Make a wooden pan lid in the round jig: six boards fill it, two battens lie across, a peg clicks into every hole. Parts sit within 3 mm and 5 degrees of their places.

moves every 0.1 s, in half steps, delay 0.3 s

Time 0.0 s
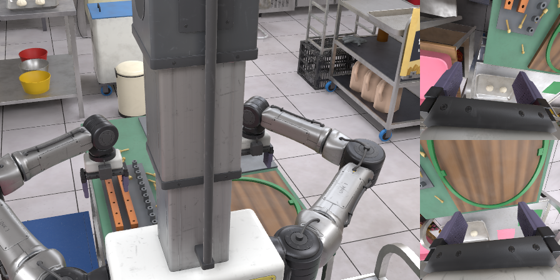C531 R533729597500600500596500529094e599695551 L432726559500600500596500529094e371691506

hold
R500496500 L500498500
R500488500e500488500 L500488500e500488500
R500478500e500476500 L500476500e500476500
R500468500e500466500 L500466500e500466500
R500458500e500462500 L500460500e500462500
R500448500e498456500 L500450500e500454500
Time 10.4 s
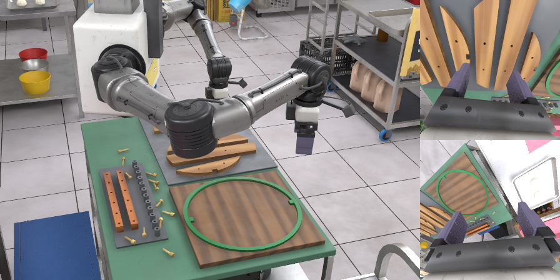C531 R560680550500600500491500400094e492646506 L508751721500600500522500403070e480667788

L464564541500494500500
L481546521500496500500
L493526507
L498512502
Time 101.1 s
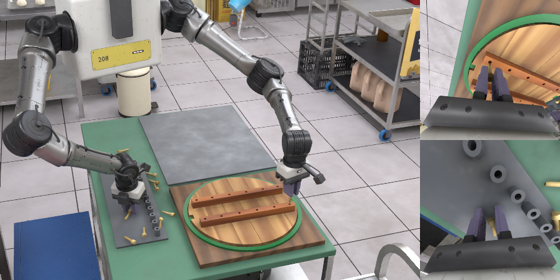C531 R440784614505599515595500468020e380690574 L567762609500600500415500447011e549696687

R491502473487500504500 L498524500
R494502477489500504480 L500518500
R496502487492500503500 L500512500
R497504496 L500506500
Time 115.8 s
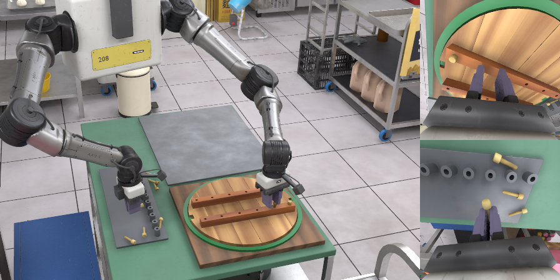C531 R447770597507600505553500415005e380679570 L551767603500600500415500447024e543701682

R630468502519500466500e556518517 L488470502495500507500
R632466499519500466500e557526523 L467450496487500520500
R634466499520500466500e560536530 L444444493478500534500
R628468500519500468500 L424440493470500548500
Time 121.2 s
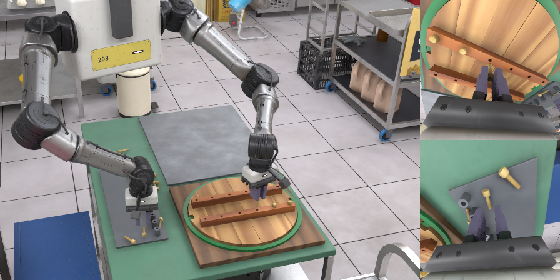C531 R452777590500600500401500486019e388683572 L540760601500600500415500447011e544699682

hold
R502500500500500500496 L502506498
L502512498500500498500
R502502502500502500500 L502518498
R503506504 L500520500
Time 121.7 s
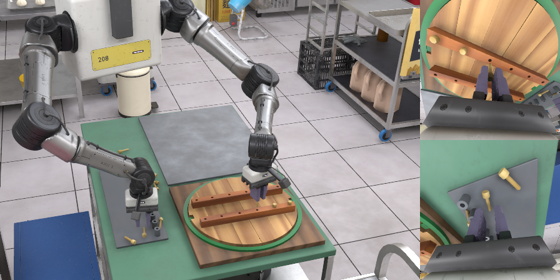C531 R452777590500600500401500486019e388683572 L540760601500600500415500447011e544699682

R503510504500502500500 L500524500
R500516502 L500526502
R500520500 L500522502
R500524500 L500518500
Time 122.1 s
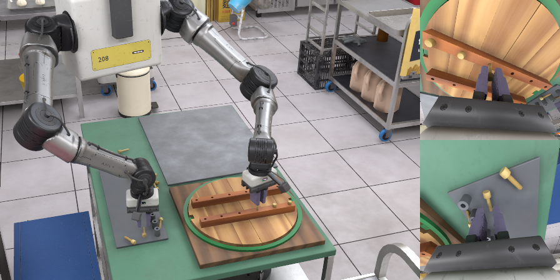C531 R453778590500600500401500487015e389684573 L540764601500600500415500447011e543701681

R500522500 L500514500
R498518500500502500484 L500508500
R500510500
R500506500
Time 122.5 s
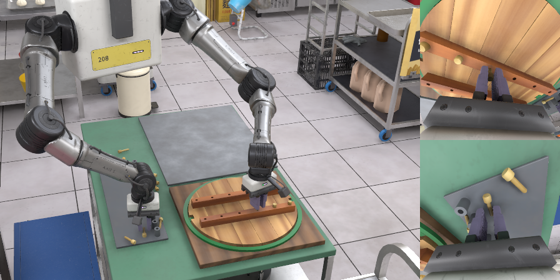C531 R453783590500600500401500488015e390687574 L540768601500600500415500447011e541702680

hold
hold
hold
hold
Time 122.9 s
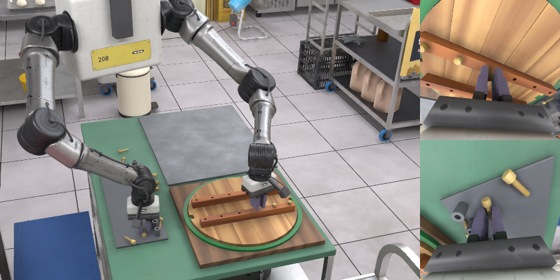C531 R453785590500600500401500488007e390689575 L540768601500600500415500447011e541703680

hold
hold
L500506500500498500513
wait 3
L500498500
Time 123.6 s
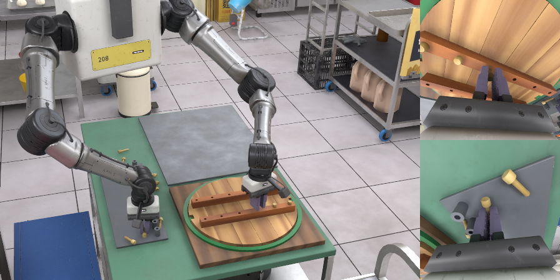C531 R453785590500600500401500488005e390689575 L540768601500600501415500447012e541703680

hold
R500492500 L500492500
R500478500 L498480498
R500458500e494470487 L491476493
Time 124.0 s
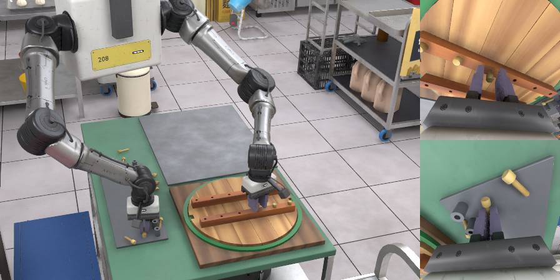C531 R453785590500600500401500488005e390689575 L540769601500600500415500447024e541703680

R500442500e491458483 L482486487
R504444499502492498500 L480504487
R515462504505482493500 L486518492
R534476508508462486500 L498528500
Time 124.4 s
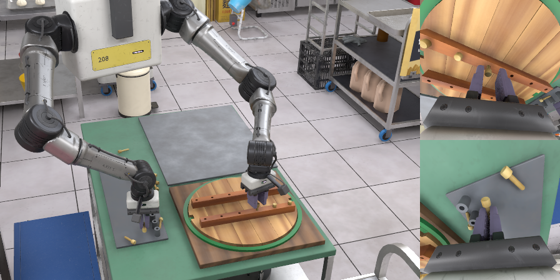C531 R453778590500600500401500488005e389685573 L539765600500600500415500447024e542702680

R557478510508438478500 L501538504
R569476512507422468500e520488501 L497538505
R578474515503414461500e525490502
R580472517499410458500 L498506502
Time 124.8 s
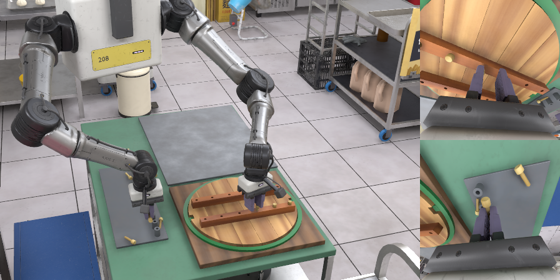C531 R458770591507600505406508468005e388680571 L537767598501600500415501447024e540703678

R578470517494412454500 L494484503496502503500
R576470515490418453500 L482462503492502512500
R575472513486422452500 L465452506486500523500e526492534
R573472514481426450500 L449450509480500534500
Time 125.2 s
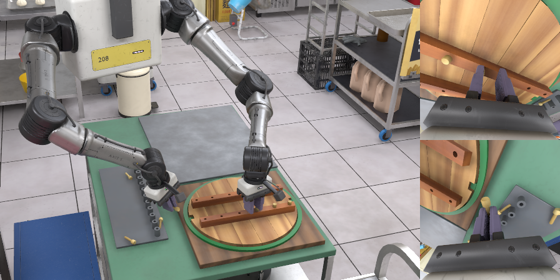C531 R475765594528594518450530419005e393678572 L537769599501600501415501447024e539704678

R572472516477430447500 L429444512473500545500
R569474514474434446500 L415438515468500552500
R559478510478446453500e506556525 L415436515466500553500
R544484507482460465500e506546521 L425440513470500548500
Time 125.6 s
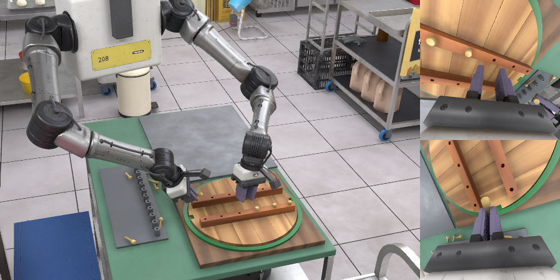C531 R491758598548583529514526404005e396683574 L528758600481598488417478449024e544703685

R523492504488478480500e504524511 L449460509480500534500
Re501508504 L472480505489500518500
R502498500 L490492500
hold
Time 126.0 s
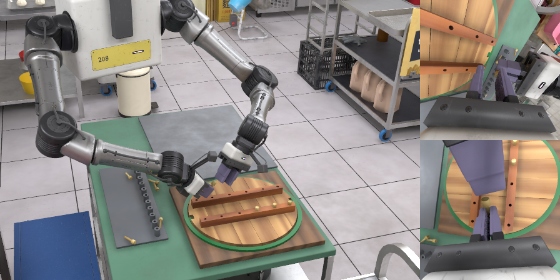C531 R503754600559571537551502414005e398693579 L511746603450580468432440458024e545708698

hold
L489512494
L480524487500500502476
L484522489
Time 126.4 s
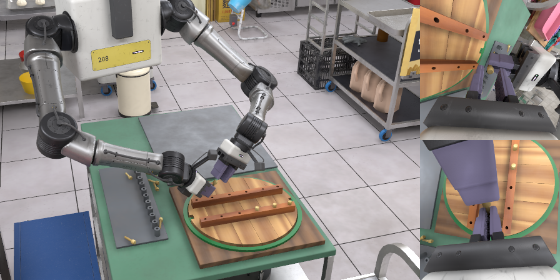C531 R503753600560571537552501415005e398694579 L509744603446577466435436459024e545710700

L493510495
hold
hold
hold
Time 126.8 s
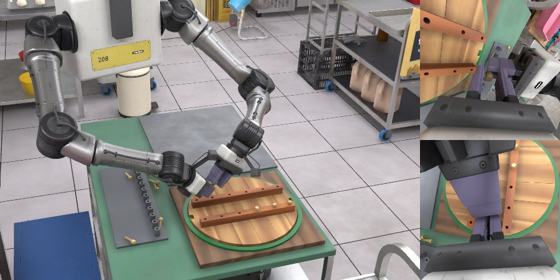C531 R503754600560571537552501415005e398694579 L506748601445576466435435459021e543712698

hold
hold
hold
R500502500500500500515
hold
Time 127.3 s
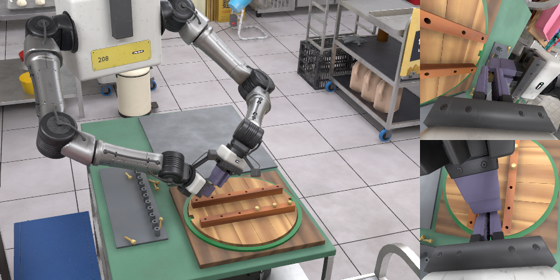C531 R503753600560571537553500415005e398694579 L506748601445577466435436459011e543712698

hold
hold
hold
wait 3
R493490495 L505496503
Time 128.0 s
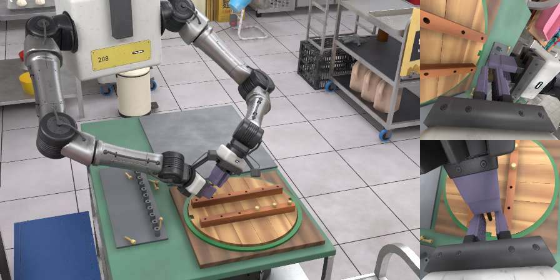C531 R503754600560571537553501415020e398694579 L506748601445576466435435459011e543712698

R480476487 L509488507
R475470484 L511484506
R482478489 L507488503
R485494495499502506500 L508496501503500495500
R477512498499508516500 L516506497508500486500
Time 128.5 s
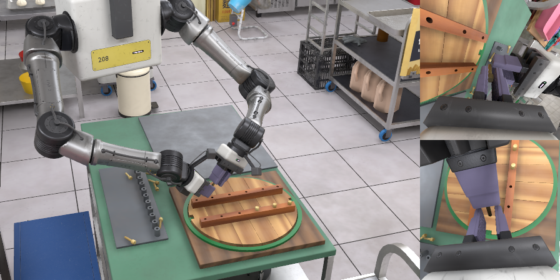C531 R501751599560571537552500415020e396693578 L507747602445577466435436459011e544711699

R459532499496518533530 L529518491516500475500
R435550501493530552500 L542530485524502461500
R415562501487542565500 L551536481530500450500
R403572501480550572500e534466498 L557538480533500444500
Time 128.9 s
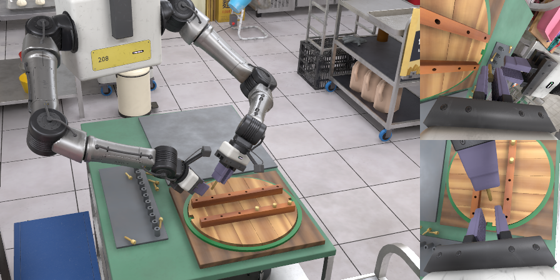C531 R497750597557574535550503413020e393689575 L510746602449580468432440458011e545709698

R407576500477550567500 L554536483532500448500
R427578500478542550500 L544534486525500459500
R449568501483528533500 L527530491516500473500
R474546502491514518500 L512524498508500486500
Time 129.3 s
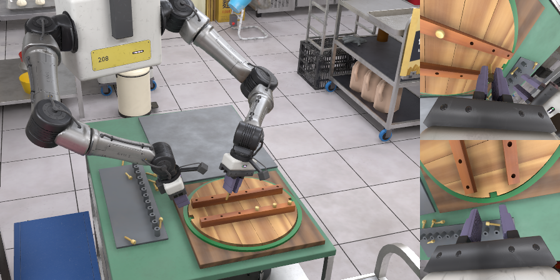C531 R480763597526595515519510402039e397681574 L520753599479597487418475449011e543704685

R492522499 L504514499
R500510500
hold
R500500502
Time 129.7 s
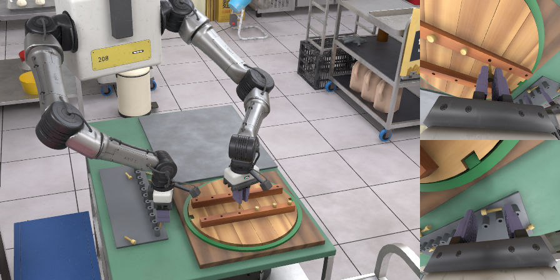C531 R468776597501600500495500400050e402685577 L526759597500600500415500447011e540701676

hold
R500504500
R500514502500498502500
R501522504500496502500
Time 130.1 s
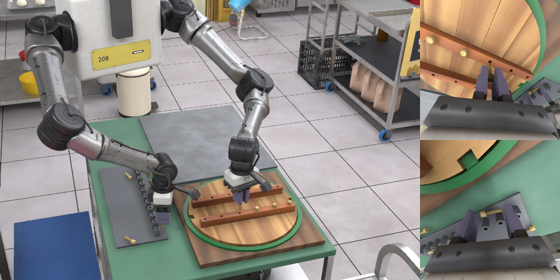C531 R468777597501600500495500400050e403686577 L527760597500600500415500447011e539702676

R500524502
R500522500
R500520500e505506505
R500514500500500500460
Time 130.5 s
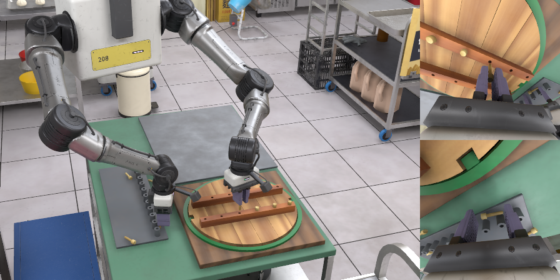C531 R468780598500600500497500400050e404688578 L527760597500600500415500447011e539702676

R500508500500500498460
R500506500500500500460
hold
hold
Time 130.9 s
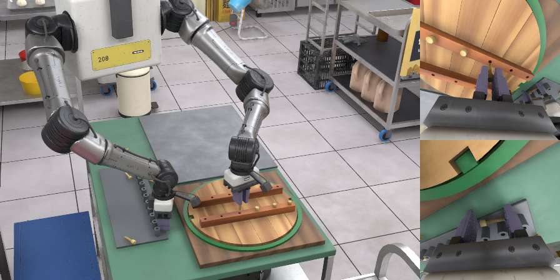C531 R468784598500600500497500400050e405690579 L527760597500600500415500447011e539702676

R500500500500500500490
R498500500500500500490
R500500500500500500490
hold
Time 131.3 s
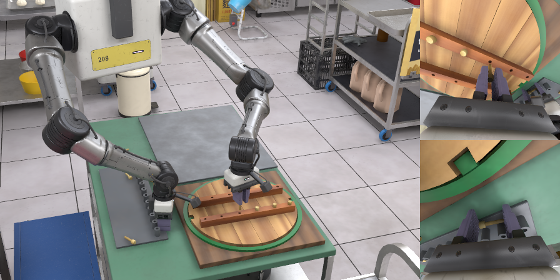C531 R468785598500600500497500400045e405690580 L527760597500600500415500447011e539702676

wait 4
R500488500
R500476500
R500460498
R498454498
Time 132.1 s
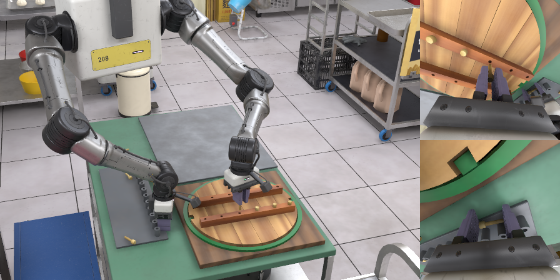C531 R468785598500600500497500400044e405690580 L527760597500600500415500447011e539702676

R483462497
R462478494
R429492488e441480476
R406500482500500500500e423480475
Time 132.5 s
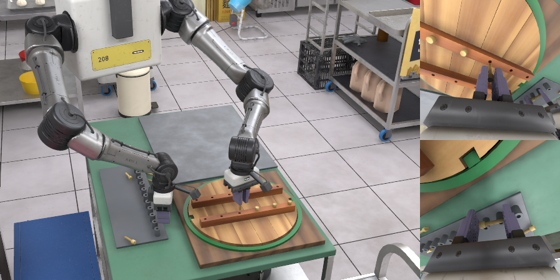C531 R468776597500600500497500400044e403686577 L527760597500600500415500447011e539702676

R414506484e428488482 L498500500
R439512490e450498490
R469530497e480514501
R489544498
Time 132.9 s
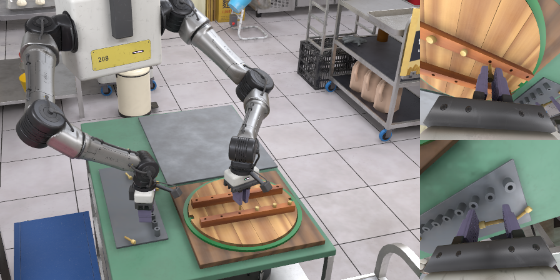C531 R452775594500600500497500400044e391682572 L526760596500600500415500447011e539702676

R500542500
R502530500
R500514500
R500506500
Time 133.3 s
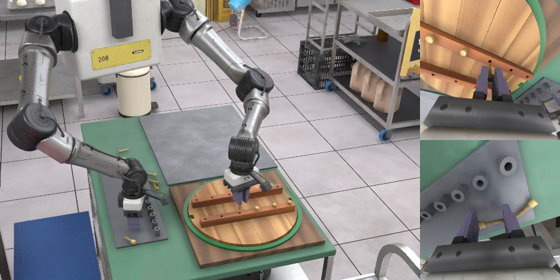C531 R446782593500600500497500400044e385684572 L526760597500600500415500447011e539702677

hold
hold
hold
R500500498500500500510
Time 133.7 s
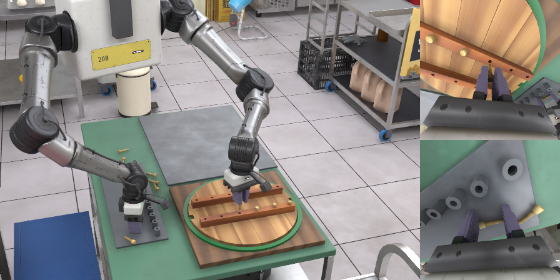C531 R446785594500600500497500400044e386687573 L526760597500600500415500447011e539702676

R500500500500500500508
hold
R500500500
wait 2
R500492500
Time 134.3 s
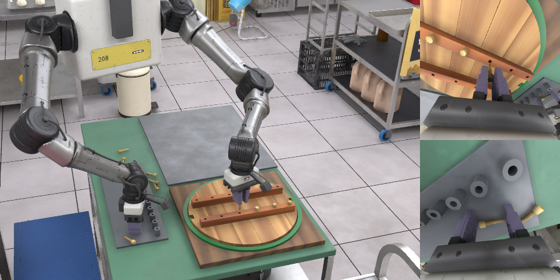C531 R446785594500600500497500400052e386687573 L526760597500600500415500447011e539702676

R500478500
R500468498500496500467
R498466498500488500500
R498474498500466500500e502470489
R495488497500440500500e511470492
R495496495500418500500e499488496
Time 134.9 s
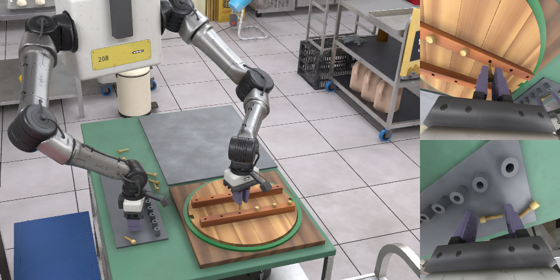C531 R446781593500600500498500400052e385684572 L526760597500600500415500447011e539702676

R493500493500404500500
R489502496500400500500e492500499
R493500493500398500500e492500499
R493500493500402500500e486506500
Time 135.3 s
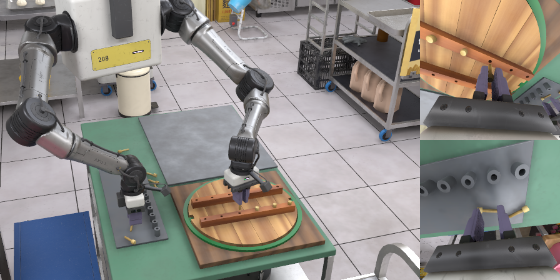C531 R445777593500600500538500408023e385680571 L527760597500600500415500447011e539702677

R493500493500408500500e491496497
R493500495500426500500e498496498
R497500496500454500500e492508501
R498500500500476500500
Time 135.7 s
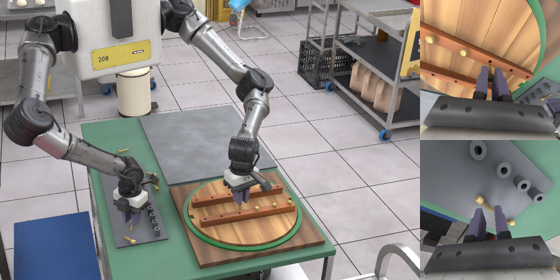C531 R443777591500600500591500459019e383680571 L526760597500600500415500447011e539702677

hold
hold
hold
R502510498500498500500 L500506500
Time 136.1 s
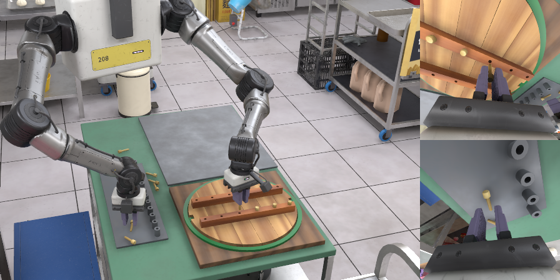C531 R442777591500600500600500496019e382680570 L526760597500600500415500447011e539702676

R502520498 L500512500
R500524500500498500500 L500518500
R500524502 L500520500
R500522500 L498524502
